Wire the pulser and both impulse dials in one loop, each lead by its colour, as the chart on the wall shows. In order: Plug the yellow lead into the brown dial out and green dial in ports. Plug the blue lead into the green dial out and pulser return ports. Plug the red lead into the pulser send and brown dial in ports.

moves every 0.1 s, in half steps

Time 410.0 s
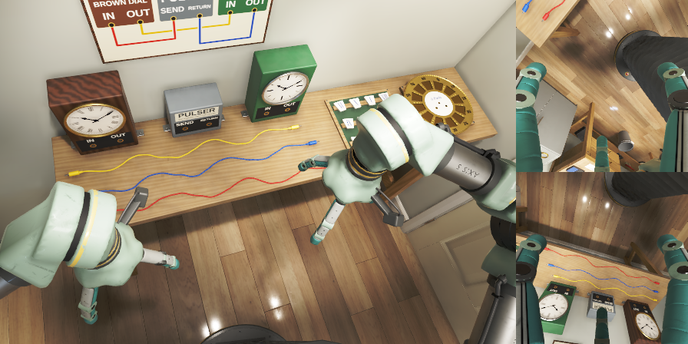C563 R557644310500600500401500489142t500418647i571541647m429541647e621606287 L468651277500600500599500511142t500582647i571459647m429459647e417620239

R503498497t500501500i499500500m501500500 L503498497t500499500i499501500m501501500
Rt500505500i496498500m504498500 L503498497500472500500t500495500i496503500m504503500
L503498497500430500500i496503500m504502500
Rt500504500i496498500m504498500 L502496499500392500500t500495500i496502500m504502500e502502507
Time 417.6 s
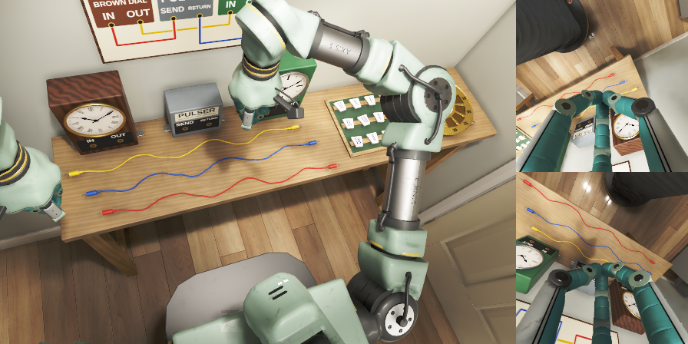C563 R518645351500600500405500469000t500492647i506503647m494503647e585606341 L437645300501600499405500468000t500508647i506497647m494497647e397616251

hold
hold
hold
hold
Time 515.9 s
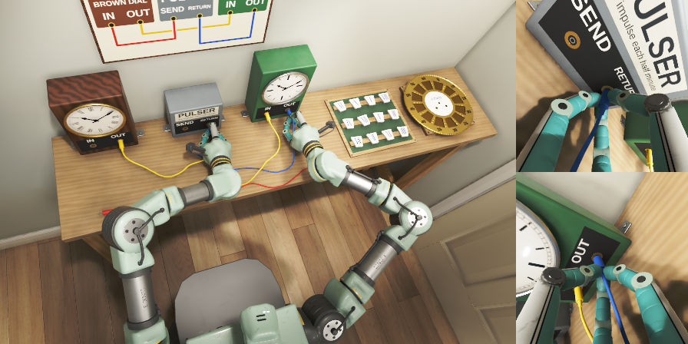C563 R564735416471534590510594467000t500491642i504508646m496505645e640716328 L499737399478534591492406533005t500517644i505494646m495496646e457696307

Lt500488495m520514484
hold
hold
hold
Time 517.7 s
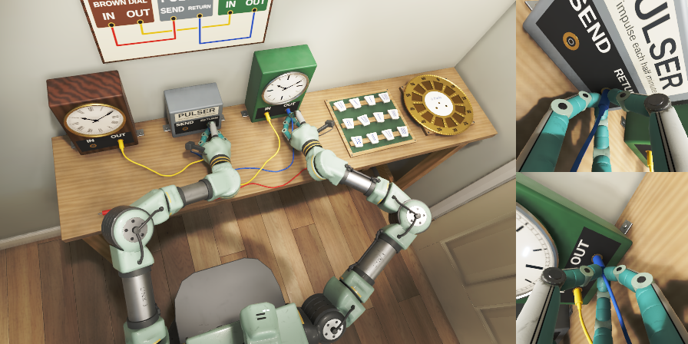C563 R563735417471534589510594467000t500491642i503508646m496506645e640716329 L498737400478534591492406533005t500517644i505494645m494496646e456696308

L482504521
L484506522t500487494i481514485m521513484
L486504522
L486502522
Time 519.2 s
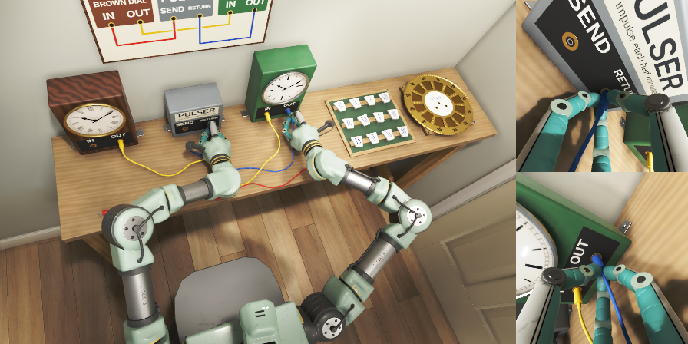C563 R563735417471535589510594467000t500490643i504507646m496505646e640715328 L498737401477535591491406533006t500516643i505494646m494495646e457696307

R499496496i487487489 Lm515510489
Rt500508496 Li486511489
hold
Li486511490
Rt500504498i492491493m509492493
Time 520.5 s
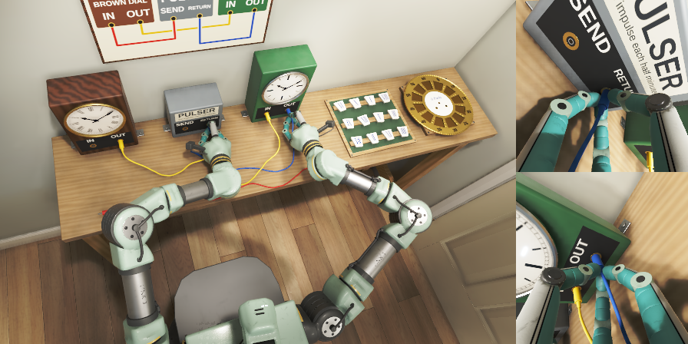C563 R564735416471535589510594466000t500489644i504506646m495504646e641715328 L498737400477535591491406534009t500519643i507493646m493494646e457695307

R499494496t500509496i487488490m514490490 Lt500505499i504498500
Lt500506499i504498500m497498500
Lt500509502i504498500m496498500
L498498498t500512503i504499500
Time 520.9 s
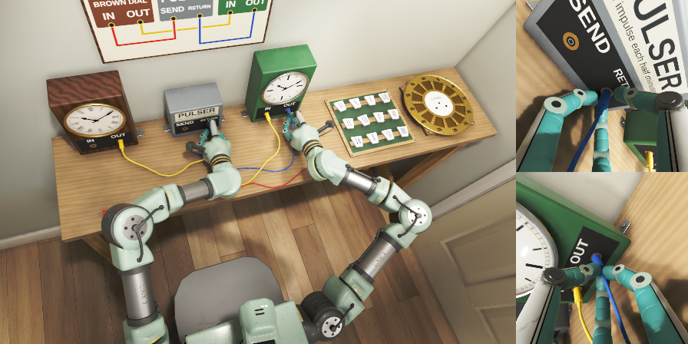C563 R564735416471535589510594466000t500490644i504506646m496504646e641715328 L498737400477535591491406534020t500526643i511491646m489492646e457695307

Lt500514504i505499500m496499500
Lt500515504i505499500m495498500
Lt500515503i505498500m495498500
Lt500515503
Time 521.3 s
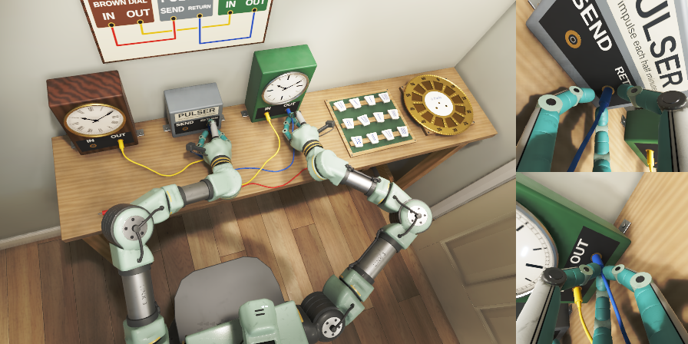C563 R564735416471535589510594466000t500489644i504506646m496504646e641715328 L499737400477535591491406534031t500531644i516489646m484490646e457695307

Lt500516503
Lt500516503
hold
Lt500516503
Rt500495499i504502500m496502500
hold
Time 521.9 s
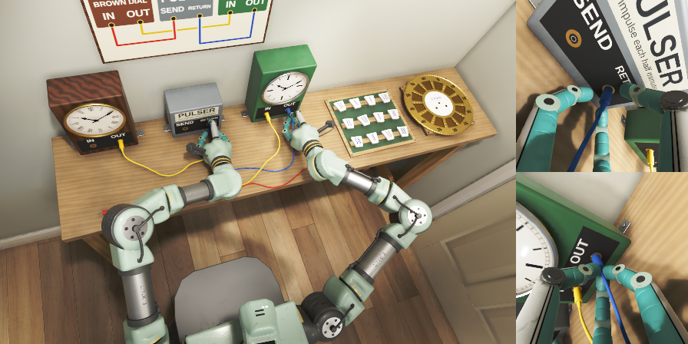C563 R563735416471535589510594466003t500488644i505507646m494505646e641715328 L499737399477535591491406534034t500534644i518489646m483490646e457695307

Rt500495499
Rt500495499i504502500m496502500
Rt500494500i504501500m496502500
Rt500493501i504501500 Lt500515502
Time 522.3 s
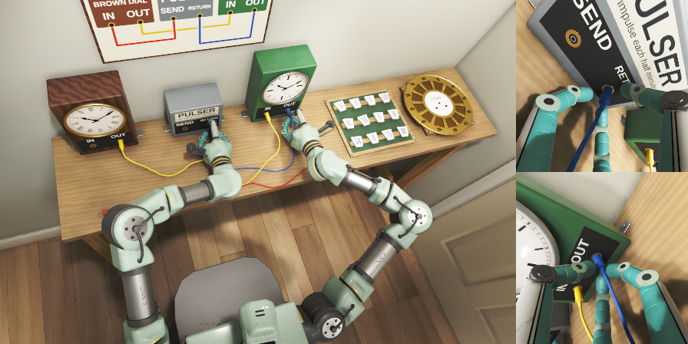C563 R564735416471535589510594466014t500481643i510510646m490507646e641715328 L499737399477535591491406533035t500534644i518488646m483490646e457695307

Rt500490502i504501500m496502500
Rt500489503i505501500m495502501
Rt500489502i506501500m495502500 Lt500513502
Rt500489502m495502501 Lt500512503
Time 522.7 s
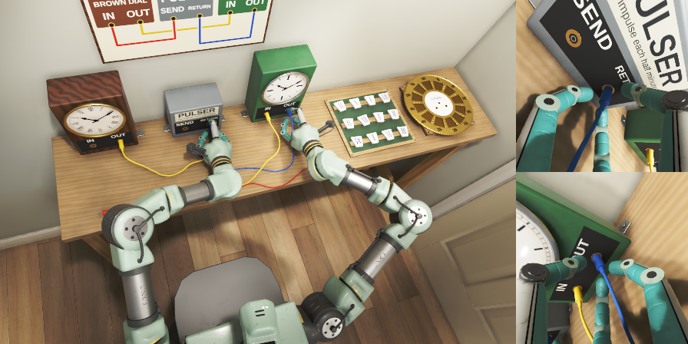C563 R564735416471535589510594466030t500468646i515511646m485509646e641715328 L499737399477535591491406533035t500535644i518488646m483490646e457695307

Rt500491501i504500501
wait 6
R498498500
hold
hold
R502494488 L497490495
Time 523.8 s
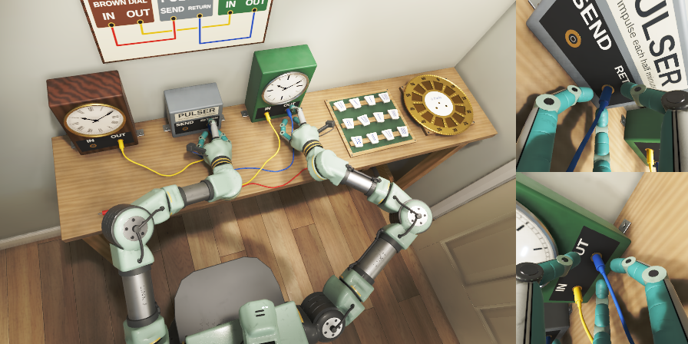C563 R563735416471535589510594466038t500461647i518511647m482510647e641715328 L499737399477534591491406533035t500535644i518488646m483490646e457695307

R506488477 L501486482
R513478460496506497500 L500476462496496497500
R519468446492512497500e510472477 L499470445490490496500
R521462445485522495500e495452481 L488464429485482495500t500504500
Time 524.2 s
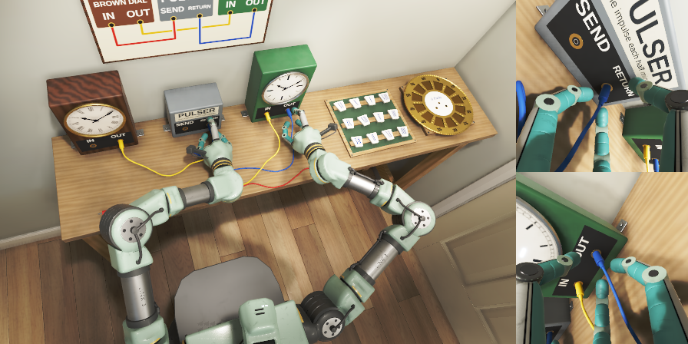C563 R565733412474537589510593464038t500461647i518511647m482510647e643714326 L499734395476536590490407535043t500547647i518488646m482490646e457691305

R523462449478528496500e480438487 L474460423479472492500t500502500i500501500
R523466461472534495500 L462462425475466492500
R522470467470536495500 L455464430473462489500
R521474473470538497500 L452468435472462487500
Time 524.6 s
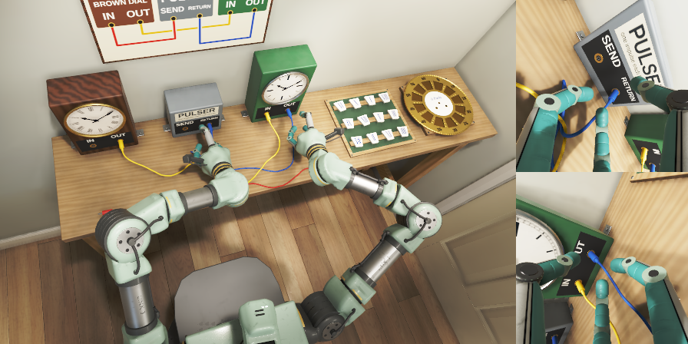C563 R570728405490549586505587451038t500461647i518511647m482510647e639703323 L494729383464548580479412543044t500548647i518489646m482490646e458683298

R521478473470538499500 L449472439474462486500
R520480475471538501500 L446476444474462484500
R520484477471538501500 L446482448476462484500
R520488479471538503500 L445486452477462482500
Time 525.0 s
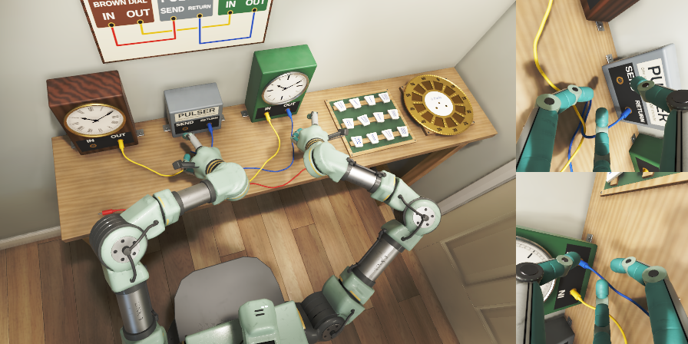C563 R574726401507563577493578437038t500461647i518511647m482510647e632694323 L485726373453562563462422549044t500548647i518489646m482490646e457678294

R520490479471538505500 L442490456477462480500
R522494479470538507500 L440492458479462478500
R522496479472538508500 L440494460479462478500
R522498479472538510500 L440498461482462477500
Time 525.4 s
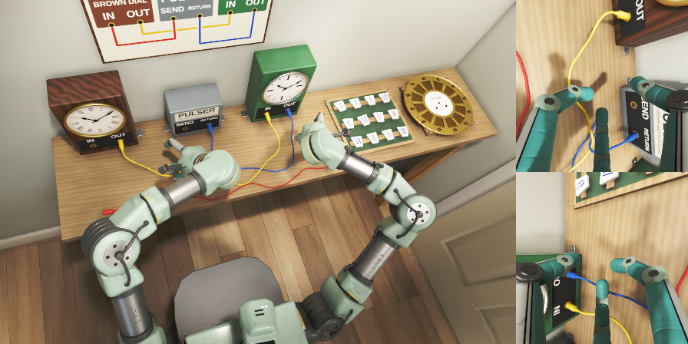C563 R578725397520575563476566429038t500461647i518511647m482510647e626689324 L476725366450575544443433548044t500548647i518489646m482490646e454677291

R521498481474536510500 L439500463482462477500
R521498481474536512500 L439502463484462475500
R523500482475536514500 L439502463484462475500
R524502480475538516500 L437502463486462473500
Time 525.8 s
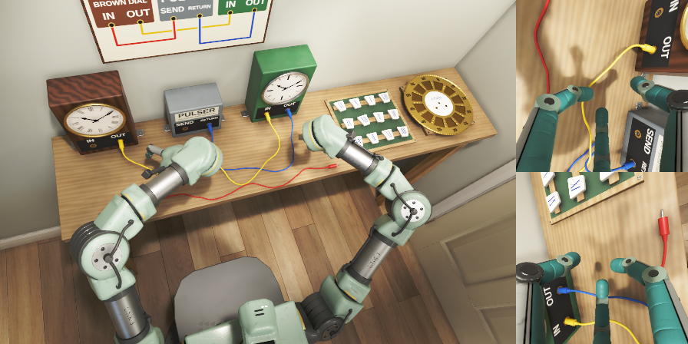C563 R582726394526585546457553427038t500461647i518511647m482510647e622686324 L466726359454585525425447539044t500548647i518489646m482490646e449677289

R524502480475538516500 L437502463488462474500
R524502480477538518500 L436504461490462474500
R526504480479538519500 L436504459490462472500
R526506480480536521500 L436506459492462472500
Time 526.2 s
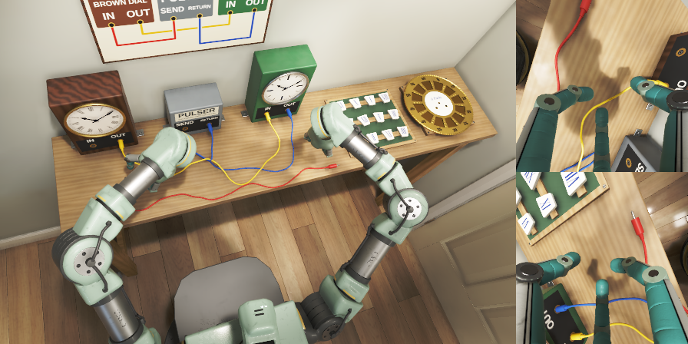C563 R586727391525593528437537432038t500461647i518511647m482510647e620686325 L456727353463592511411462524044t500548647i518489646m482490646e441679287

R528508480480536521500 L438508457495462471500
R528508478482536521500 L436510457497462471500
R528512478482538523500 L437512455497462471500
R526514476484538524500 L437514453499462471500
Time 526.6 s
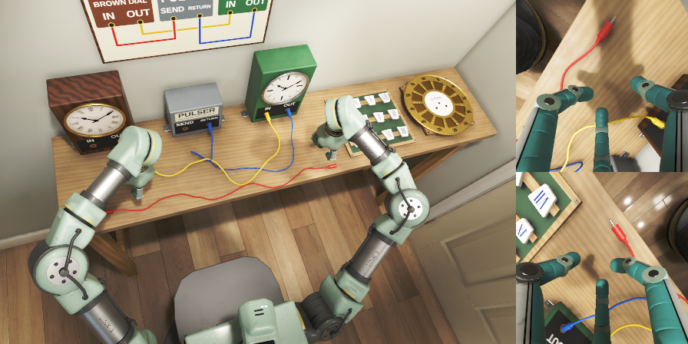C563 R591729387517598513420522444038t500461647i518511647m482510647e623688325 L446729346478597502403478505044t500548647i518489646m482490646e430682282

R528516476484538526500 L440516449499462469500
R528518476487538526500 L440518449503462470500
R528518476487536526500 L440520449503464470500
R524516478490532523500 L447518455504468474500
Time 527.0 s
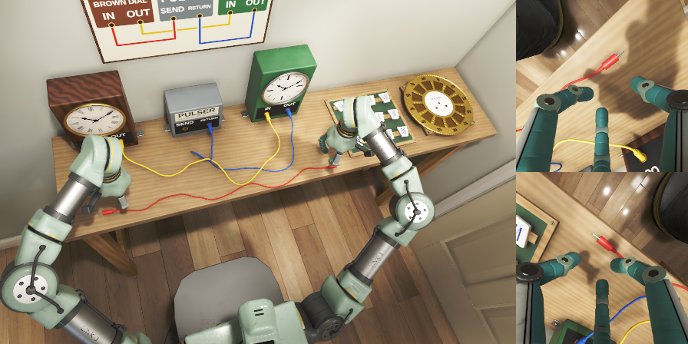C563 R595732384506600503409507459038t500461647i518511647m482510647e629693325 L438732339492600500401492486044t500548647i518489646m482490646e416688273

R519512481493526519500 L456514460503474480500
R513506486496518512500 L472508473502482486500
hold
R503500496
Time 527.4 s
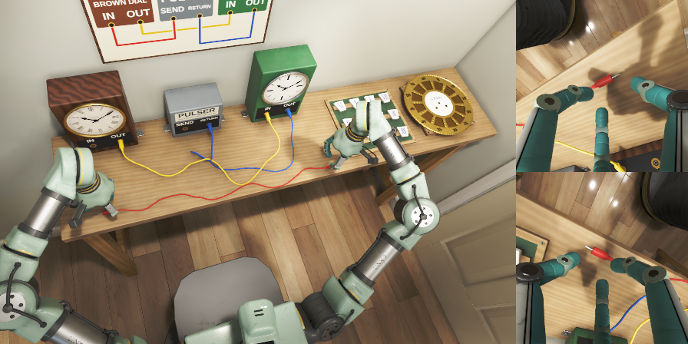C563 R597734381496600499404496473038t500461647i518511647m482510647e634697323 L432734333504600501404504472044t500548647i518489646m482490646e409693267

hold
hold
hold
L500498498t500495500
Lt500493500
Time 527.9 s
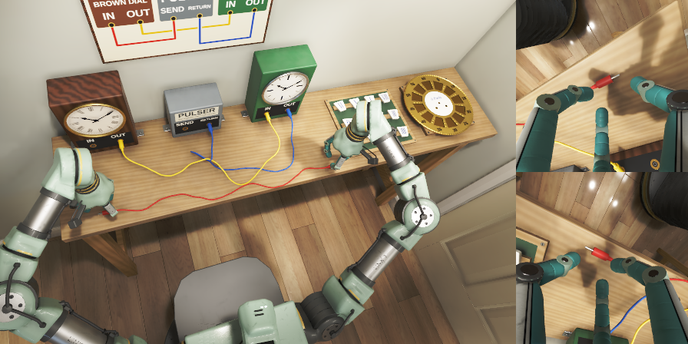C563 R598735381496600499404496473038t500461647i518511647m482510647e634697323 L432734333504600501404504471044t500548647i518489646m482490646e409693267

Lt500492500
hold
hold
hold
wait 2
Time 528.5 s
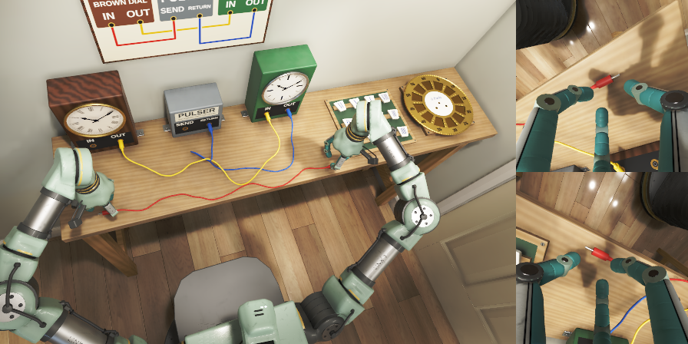C563 R598735381496600499404496473038t500461647i518511647m482510647e634697323 L432734333504600501404504471038t500540647i518489646m482490646e409693267

hold
R497504493 L505510495500502500500
R494514489 L507524493
R492522485 L510534491
R492522485 L507536493500502500500
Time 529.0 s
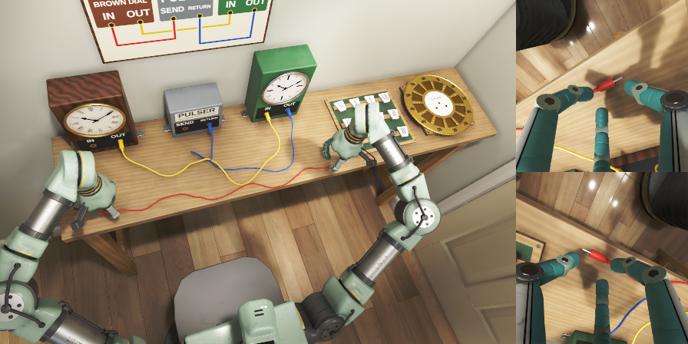C563 R597737380496600499404496473038t500461647i518511647m482510647e635698323 L433737333504600501404504472038t500540647i518489646m482490646e407695267

R494516489 L505532495
L503526496
R499500496 L500520498
L500514498
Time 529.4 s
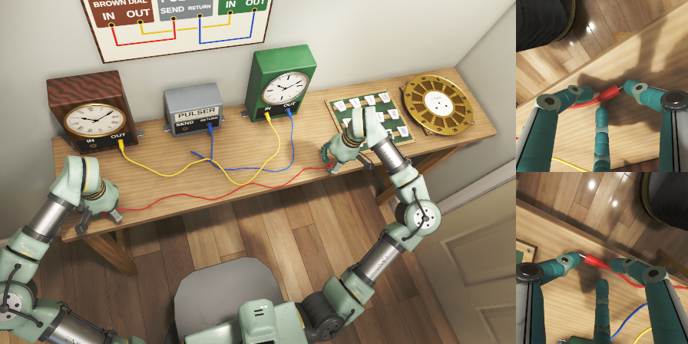C563 R596739379496600499404496473038t500461647i518511647m482510647e636700323 L433742332504600501404504473038t500540647i518489646m482490646e406698267

L500508498
Lt500499499
L500502498
Lt500498499
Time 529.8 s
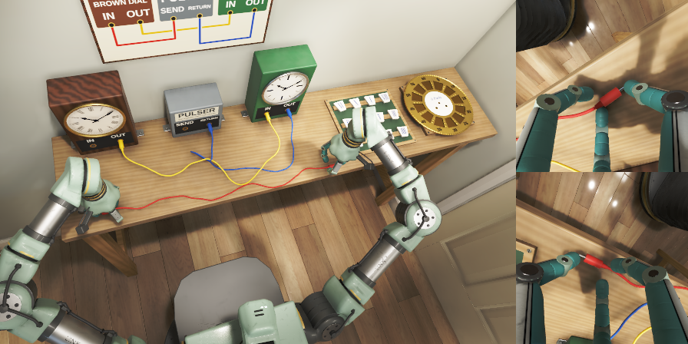C563 R596739379496600499404496473038t500461647i518511647m482510647e636700323 L433743332504600501404504473038t500540646i518489646m482490646e405699267

Lt500498500
hold
Lt500498501
Lt500499501i497502500m504502500
hold
Lt500500501i497502500
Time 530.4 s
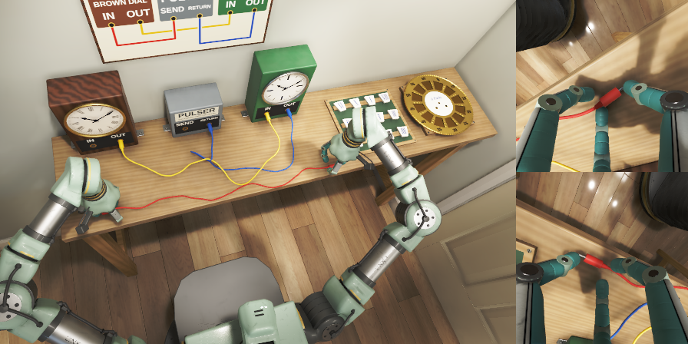C563 R596739379496600499404496473038t500461647i518511647m482510647e636700323 L433743332504600501404504473035t500539647i516490646m484491646e405698267

Li497502500m504502500
Li496502501m504502501
Li496502500m503502500
Lt500500499i496502500m503502500
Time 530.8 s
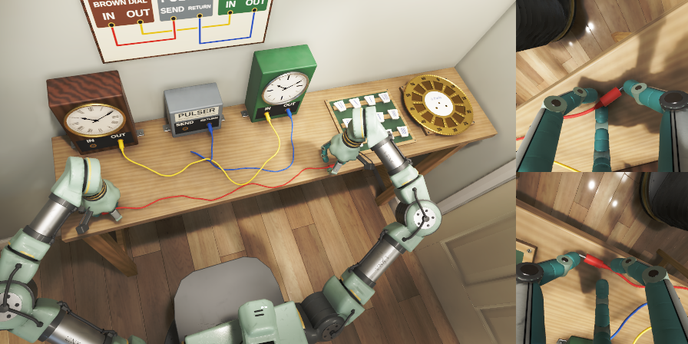C563 R596739379496600499404496473038t500461647i518511647m482510647e636700323 L433743332503600501404504473029t500539647i512493647m488493647e406698268

Li497502500m503502500
Lt500501499i497502500m504502500
Lt500500499i497502500m503502500
Li497502500m504502500
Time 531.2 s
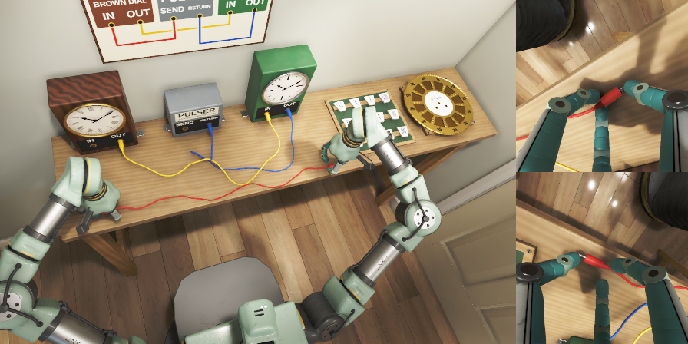C563 R596739379496600499404496473038t500461647i518511647m482510647e636700323 L433743332504600501404504473025t500540646i509494647m491495647e405699268

Lt500498501i496503500m504503499
Lt500497501m505504498
Lt500495502i495503498m506504497
Li494504497m505504497
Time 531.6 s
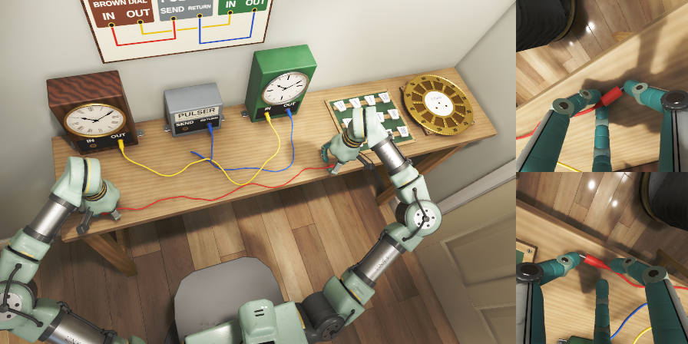C563 R596739379496600499404496473038t500461647i518511647m482510647e636700323 L434743332504600501404504473022t500540647i508495648m493496647e405698268

Lt500494501m504503497
Lt500495499i497502497m502501498
Lt500497498i499500499m500498500
R500498498 Lt500501498i500499500
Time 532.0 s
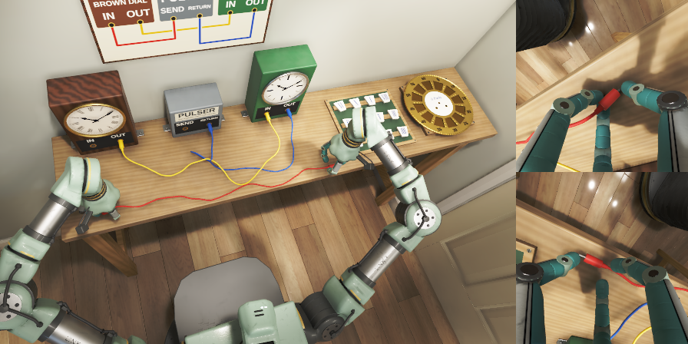C563 R596739379496600499404496473038t500461647i518511647m482510647e636700323 L433743332503600501404503473018t500536647i507497647m493498646e406698268

R500506498 Lt500504498i500499500m500498501
R500518498502500500500 Lt500506499
R498524498 Lt500507499
R498524498 Lt500502501i499498500m500499500
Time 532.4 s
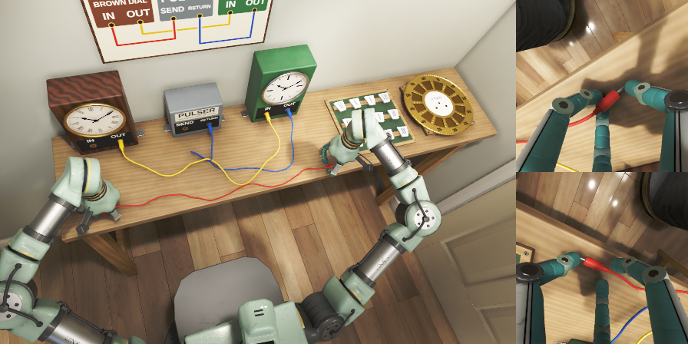C563 R596741379496600499404496473038t500461647i518511647m482510647e637701323 L433744332504600501404504473023t500542645i507497647m493497647e405699267

R498518498 Lt500499502i498497500
Lt500497502m500498500
Lt500494502i499499500m500499500
Lt500492501i500501500m501500500
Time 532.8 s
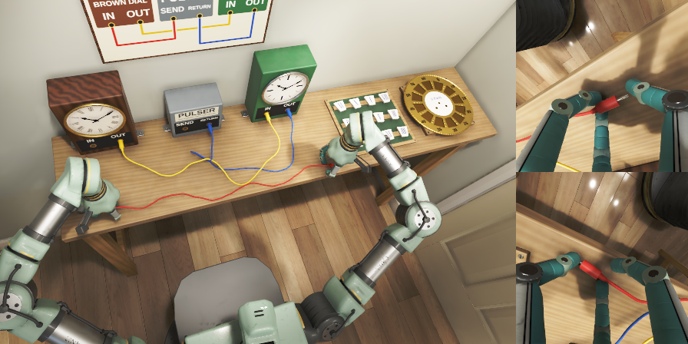C563 R596743379496600500404496473038t500460646i518511647m482510647e638702323 L433743332504600501404504473024t500542647i507494647m492495647e405698268

Rt500501501 Lt500490500
Lt500491498m501501499
Rt500502501 Lt500496497
Lt500503498
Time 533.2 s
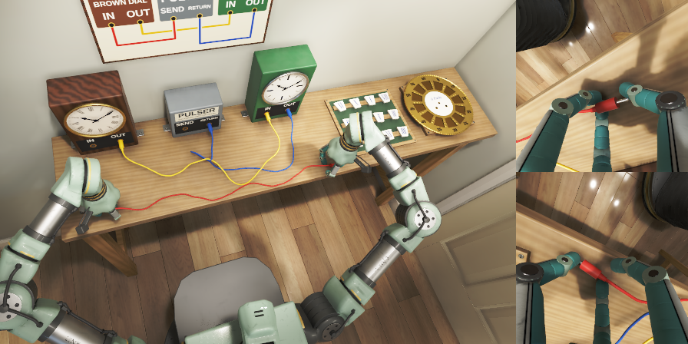C563 R596743379497600500404497473038t500461647i518511647m482510647e638702324 L433743332504600501404504473018t500533646i507495647m493496647e406699268

Rt500502500i496498500m503498500 Lt500506499
Lt500507501i499501499
Rt500502499m503498500 Lt500504501
Rt500501499i496498500m504498500 Li499502499
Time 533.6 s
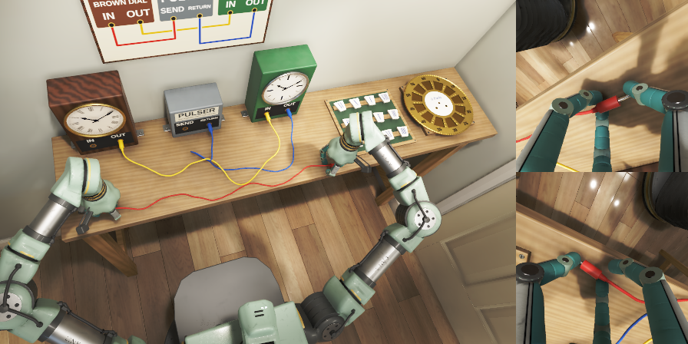C563 R596743379497600500404497473033t500461647i515509647m485509647e638702323 L434743332504600501404504473021t500538645i507496647m493496646e405699268

Ri496498500m504498500 Lt500502502i500501500
Rt500499500i496498500m504498500 Li499500500
Rt500500501i497498500m504498500 Lt500501503i500499500
Ri497497500m503498500 Lt500502502
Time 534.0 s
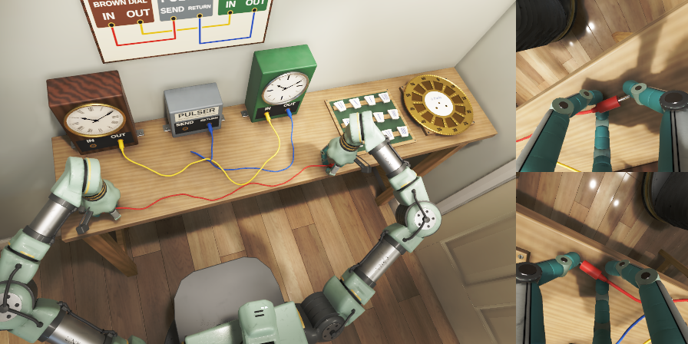C563 R596743379496600500404496473028t500460646i511507647m489507647e638702324 L434743332504600501404504473021t500538647i507496647m492496646e406698268

Rt500501502i497497500m504497500
Ri497498500 Lt500504500
Rt500502502i497499500 Lt500505499
Rt500502501m503498499 Lt500505498
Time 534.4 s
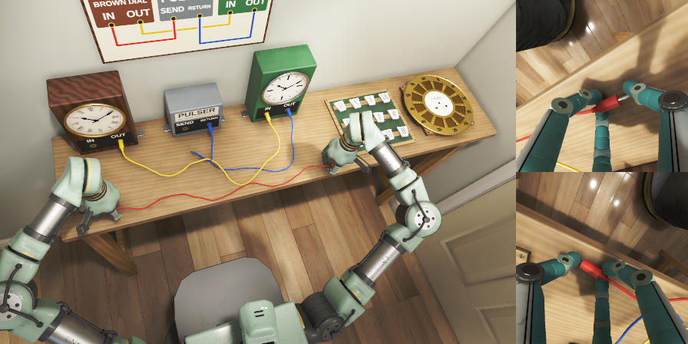C563 R596743379497600500404497473023t500461647i508504647m492505648e638702324 L434743332504600501404504473021t500538647i508496647m493496646e406698268

Rt500502500m504497498 Lt500505498
Rt500502499i499500499m505496497 Lt500503498i499500500
Rt500500498 Lt500500499
Rt500499498 Lt500497501
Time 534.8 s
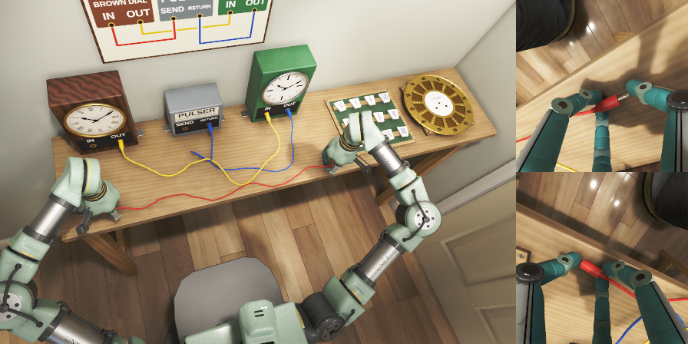C563 R596743379497600500404497473022t500461647i508504647m493504647e638702324 L433744332504600501404504473024t500542645i508496647m493496646e405699268

R500502498501498496500t500499498i498500498m503497497 L500498498499500506500i498500500
R498500498502500488500 L502498498497500516500
R496498497506500477500t500502502i499500500m498501501 L504496501494500525500t500498502
R494496497509500469500t500503503m496502503 L506494501492500533500t500500501i498501499
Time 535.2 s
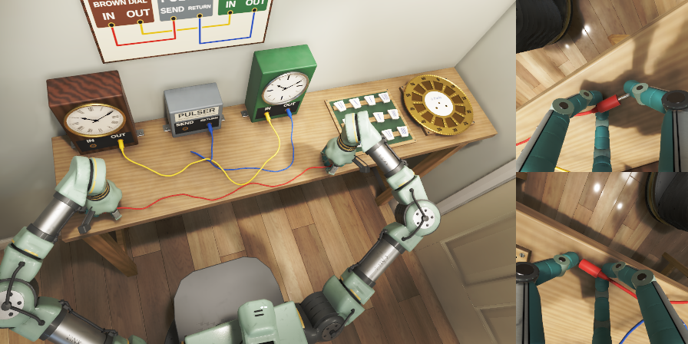C563 R596744379502600501404502473021t500459645i507504646m494503645e637701324 L433743332498600499404497473021t500539646i507496647m492496647e407697269

R494494497511500461500m497502502 L506494501489500539500m501500500
R494496497511500459500i499499501m499501501 L506494499489500541500i499500499
R494496497511500459500t500500499 L506494499489500543500i500500499
R494496497511500459500t500499499i499498500m501500500 L506494499489500543500i501500500
